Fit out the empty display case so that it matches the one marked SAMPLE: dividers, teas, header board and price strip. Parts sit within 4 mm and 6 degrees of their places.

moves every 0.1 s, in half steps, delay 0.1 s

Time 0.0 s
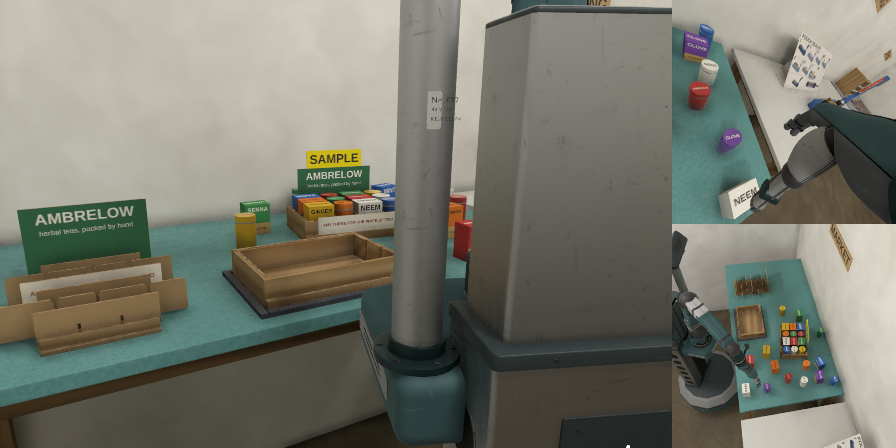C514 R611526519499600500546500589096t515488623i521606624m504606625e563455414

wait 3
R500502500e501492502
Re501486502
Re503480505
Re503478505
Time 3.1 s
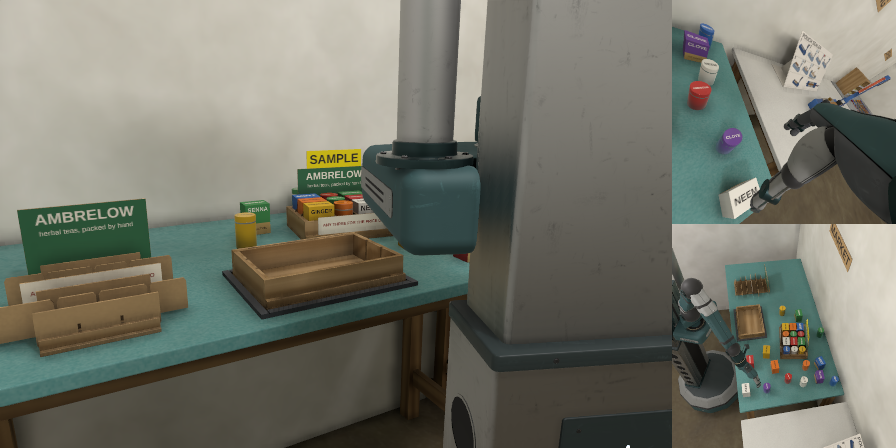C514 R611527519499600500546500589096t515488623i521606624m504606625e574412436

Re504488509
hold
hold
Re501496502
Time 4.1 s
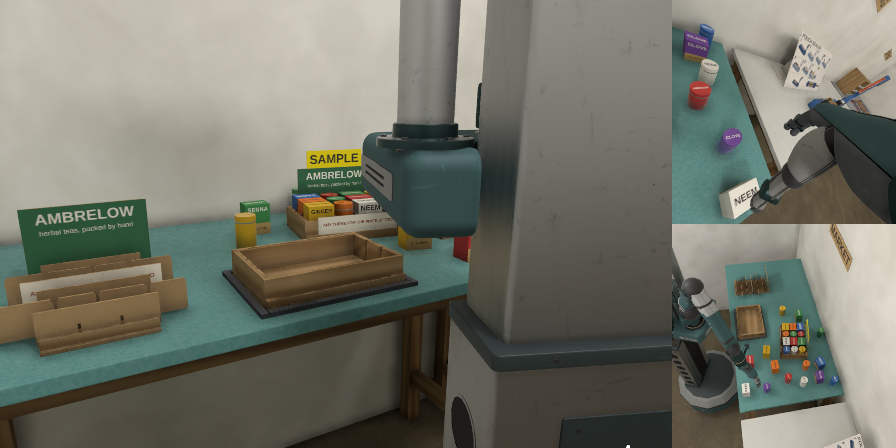C514 R611527519499600500546500589096t515488623i521606624m504606625e575409438

hold
R500500500e504494507
Re505490512
Re508486515
Re508486515
Re509484517
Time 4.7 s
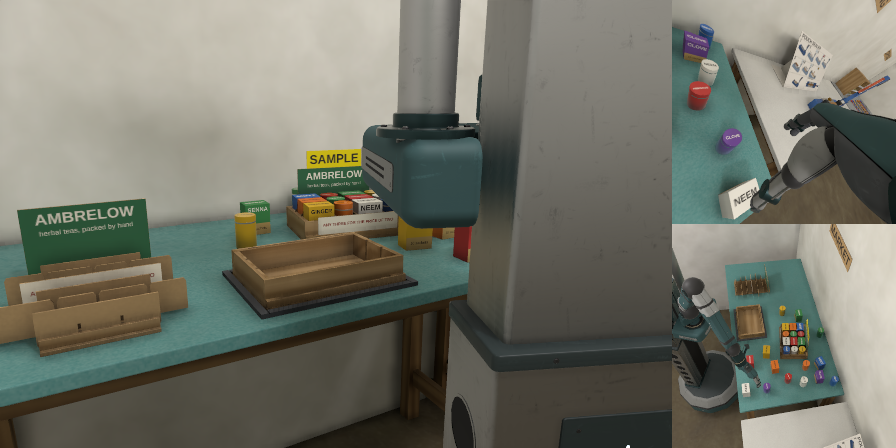C514 R611526519499600500546500589096t515488623i521606624m504606625e576407440

Re511484520
R500502500e512482522
Re512482524
Re513480527
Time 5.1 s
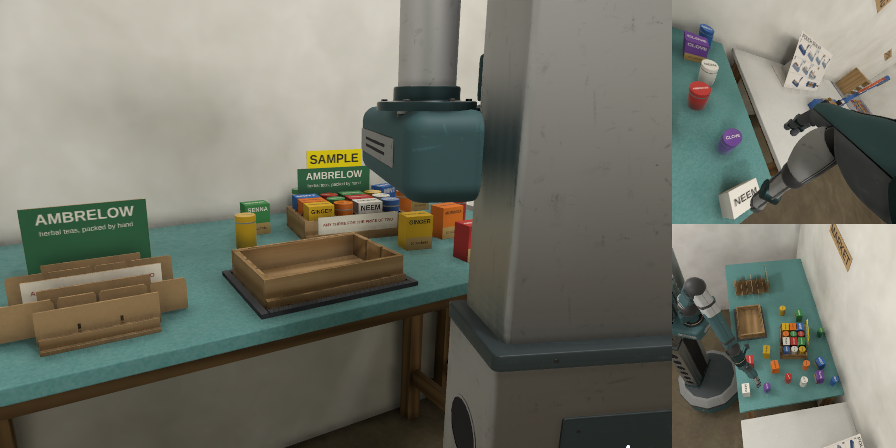C514 R611527519499600500546500589096t515488623i521606624m504606625e578404444

Re515480527
Re515480527
Re515482527
Re515482527
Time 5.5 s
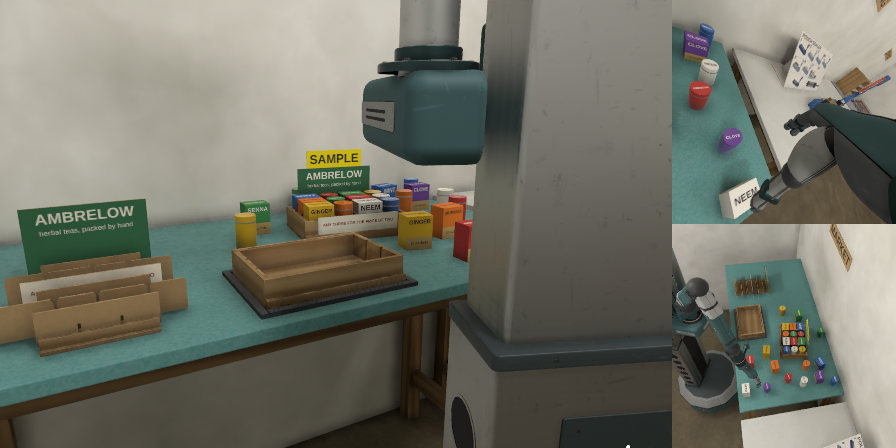C514 R611527519499600500546500589096t515488623i521606624m504606625e581399450

Re515482527
Re515484527
Re513484527
Re513486527
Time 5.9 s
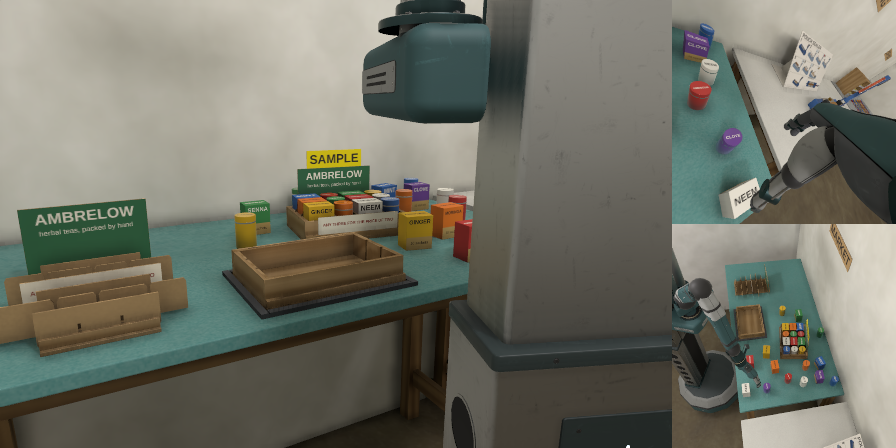C514 R611527519499600500546500589096t515488623i521606624m504606625e584396456

Re513486527
Re514488525
Re512488524
Re512488524
